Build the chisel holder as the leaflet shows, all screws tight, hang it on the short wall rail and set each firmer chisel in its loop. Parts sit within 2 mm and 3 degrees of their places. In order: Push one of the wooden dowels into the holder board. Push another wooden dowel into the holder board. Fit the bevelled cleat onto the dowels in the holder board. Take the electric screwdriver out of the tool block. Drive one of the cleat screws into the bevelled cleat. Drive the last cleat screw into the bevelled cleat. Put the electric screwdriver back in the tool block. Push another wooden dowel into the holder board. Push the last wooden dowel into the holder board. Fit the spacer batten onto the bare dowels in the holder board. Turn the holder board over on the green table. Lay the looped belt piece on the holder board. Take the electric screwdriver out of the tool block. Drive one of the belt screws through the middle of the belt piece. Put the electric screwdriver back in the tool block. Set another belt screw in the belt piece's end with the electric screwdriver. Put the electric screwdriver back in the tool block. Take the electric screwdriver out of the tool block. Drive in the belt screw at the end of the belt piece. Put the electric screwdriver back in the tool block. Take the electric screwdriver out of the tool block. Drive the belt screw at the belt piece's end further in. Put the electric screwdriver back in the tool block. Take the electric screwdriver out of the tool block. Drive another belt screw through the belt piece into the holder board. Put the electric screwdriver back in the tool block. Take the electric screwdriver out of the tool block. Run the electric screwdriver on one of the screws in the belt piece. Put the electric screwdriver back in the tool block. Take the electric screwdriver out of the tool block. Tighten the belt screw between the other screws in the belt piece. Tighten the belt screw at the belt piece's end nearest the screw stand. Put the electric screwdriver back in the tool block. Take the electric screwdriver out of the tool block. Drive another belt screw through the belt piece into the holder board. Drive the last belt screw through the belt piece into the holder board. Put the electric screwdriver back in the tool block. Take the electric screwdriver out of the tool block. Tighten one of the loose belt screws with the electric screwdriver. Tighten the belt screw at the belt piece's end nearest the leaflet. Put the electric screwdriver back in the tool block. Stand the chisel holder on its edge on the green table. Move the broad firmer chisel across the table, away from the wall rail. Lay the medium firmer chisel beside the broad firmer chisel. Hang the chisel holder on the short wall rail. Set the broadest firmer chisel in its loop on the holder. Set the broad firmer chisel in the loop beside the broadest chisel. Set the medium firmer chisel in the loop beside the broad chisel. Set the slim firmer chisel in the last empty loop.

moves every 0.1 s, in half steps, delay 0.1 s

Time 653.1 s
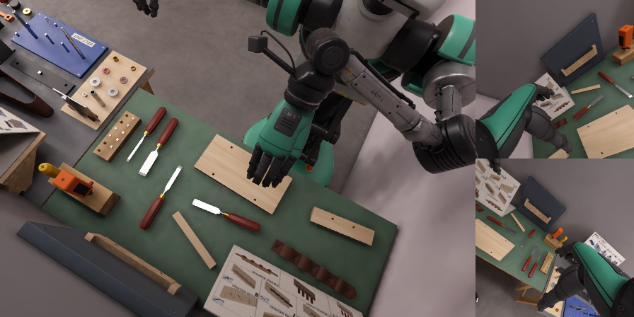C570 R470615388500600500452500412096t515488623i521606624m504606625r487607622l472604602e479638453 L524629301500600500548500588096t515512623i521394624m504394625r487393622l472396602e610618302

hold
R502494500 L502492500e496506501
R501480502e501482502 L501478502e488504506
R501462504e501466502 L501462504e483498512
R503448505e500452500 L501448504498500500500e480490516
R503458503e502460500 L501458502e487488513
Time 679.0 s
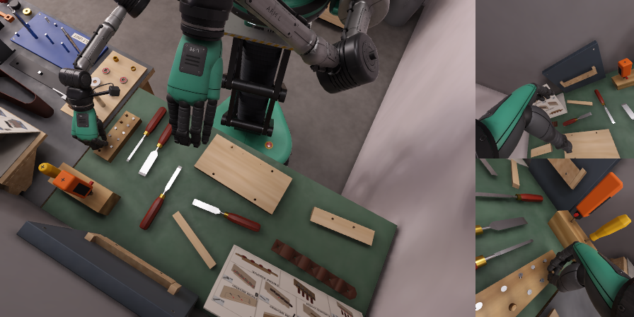C570 R402715341500600500498500400001t515537624i523553625m507553625r490540565l479539558e427668444 L489608312500600500524500597096t515512623i521394624m504394625r487393622l472396602e563611340

hold
hold
hold
hold
R500492500
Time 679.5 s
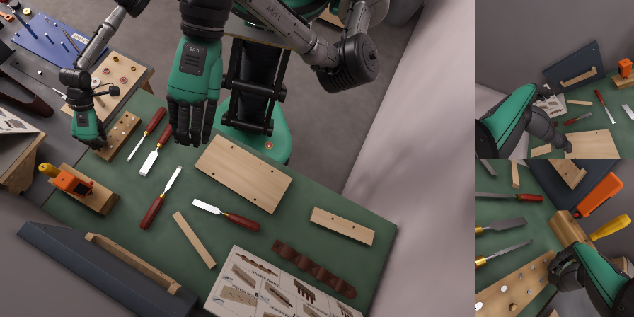C570 R402715341500600500498500400001t515537624i523553625m507553625r490540564l478539557e427668444 L489608312500600500524500597096t515512623i521394624m504394625r487393622l472396602e563611340

R500480500
R500468500
R500460500
R500464500
hold
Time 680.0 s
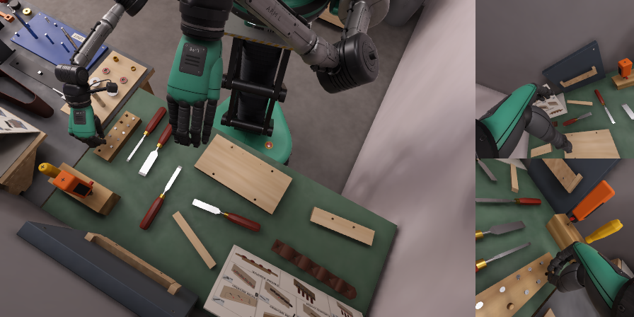C570 R402710341500600500498500400001t515537624i523553625m507553625r490540564l478539557e425666445 L489608312500600500524500597096t515512623i521394624m504394625r487393622l472396602e563611340

hold
R500500500
hold
hold
R544498496
R589498488
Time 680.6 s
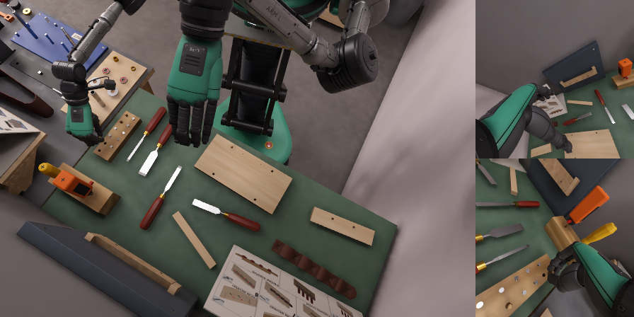C570 R402707341500600500498500400001t515537624i523553625m507553625r490540564l478539557e425665445 L489608312500600500524500597096t515512623i521394624m504394625r487393622l472396602e563611340

R612500485
R613500483
R613500483
R608500484
R608500484
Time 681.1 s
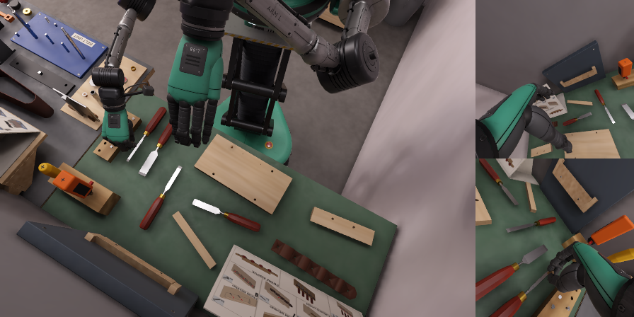C570 R431707336500600500498500400001t515537624i523553625m507553625r490540564l478539557e430671444 L489608312500600500524500597096t515512623i521394624m504394625r487393622l472396602e563611340

R608498484
R608498484
R608498484
R608498484
R608498484
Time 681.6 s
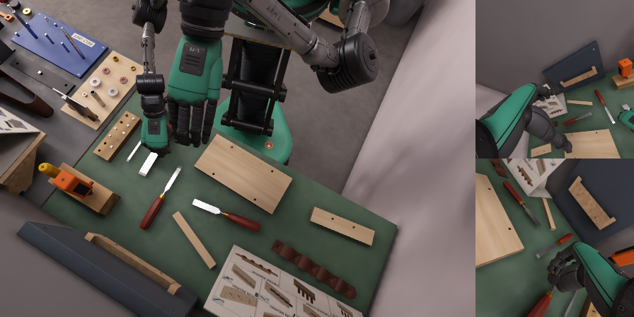C570 R459707332500600500498500400001t515537624i523553625m507553625r490540564l478539557e439678437 L489608312500600500524500597096t515512623i521394624m504394625r487393622l472396602e563610340

R608500484
R610500484
R610500484
R610500484
R608500486
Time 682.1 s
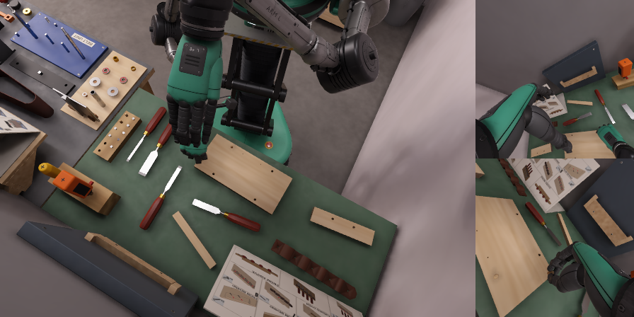C570 R488707328500600500498500400001t515537624i523553625m507553625r490540564l478539557e453684427 L489608312500600500524500597096t515512623i521394624m504394625r487393622l472396602e563610340

R608500486e554506455
R608498484e528492441
R608498484e512482429
R606500484e523480429
R606502484e550486444
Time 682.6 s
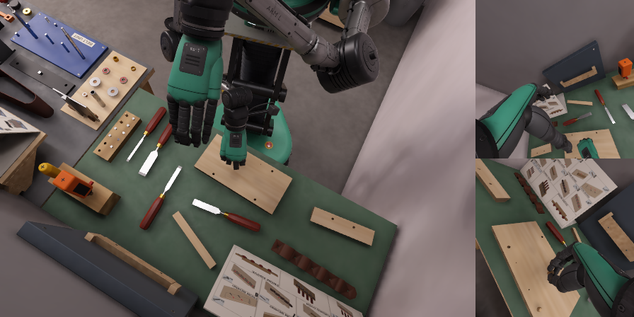C570 R516707323499600500498500400001t515537624i523553625m507553625r490540564l478539557e463684412 L489608312500600500524500597096t515512623i521394624m504394625r487393622l472396602e563610340

R608498484
R604500485
R580520490e541484466
R549536491e507482469
R519530496e492488480
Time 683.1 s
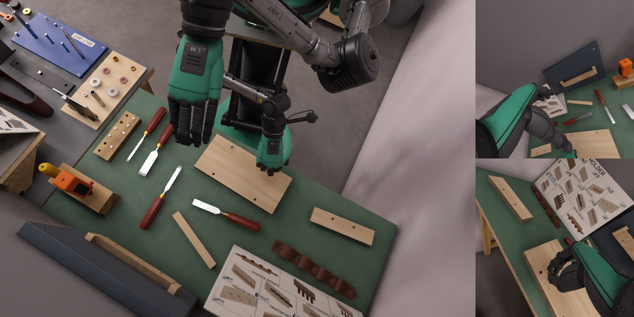C570 R541710319499600500498500400001t515537624i523553625m507553625r490540564l478539557e478680400 L489608312500600500524500597096t515512623i521394624m504394625r487393622l472396602e563610340

R504512499
hold
hold
hold
hold
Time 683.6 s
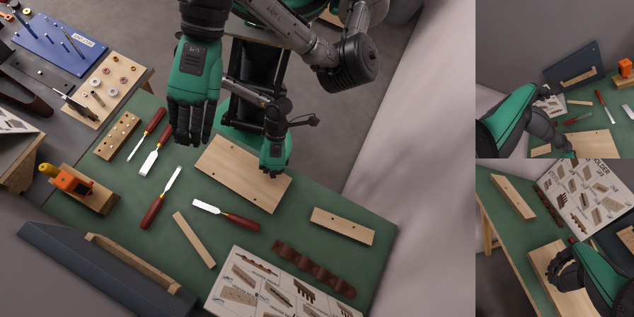C570 R542713319500600500498500400001t515537624i523553625m507553625r490540564l478539557e477679398 L489608312500600500524500597096t515512623i521394624m504394625r487393622l472396602e563611340

hold
R500504500
R500508498
R500508498
R500506500
hold
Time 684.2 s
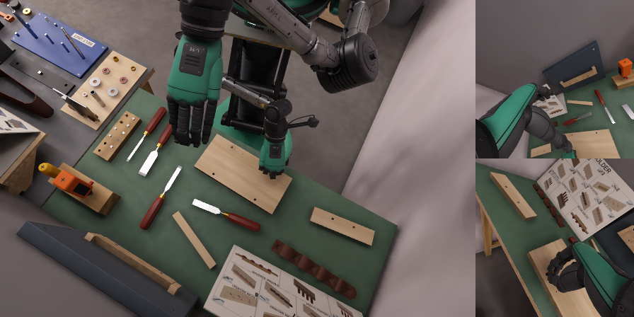C570 R542714318500600500498500400001t515537624i523553625m507553625r490540564l478539557e477679398 L489608312500600500524500597096t515512623i521394624m504394625r487393622l472396602e563611340

R500502500
R500500500
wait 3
R500502500
R500506500
R500508500
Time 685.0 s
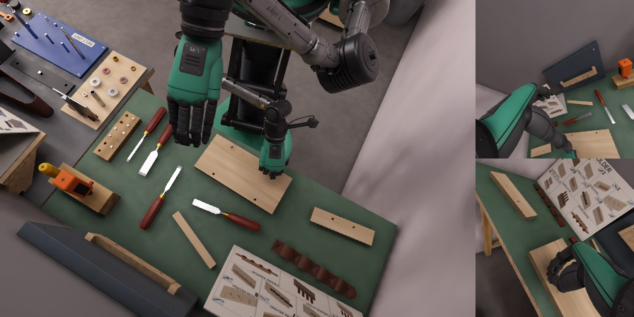C570 R542715319500600500498500400001t515537624i523553625m507553625r490540564l478539557e477679398 L489608312500600500524500597096t515512623i521394624m504394625r487393622l472396602e563611340

R500508500i500499500
R500508500
R500506500
R500504502
hold
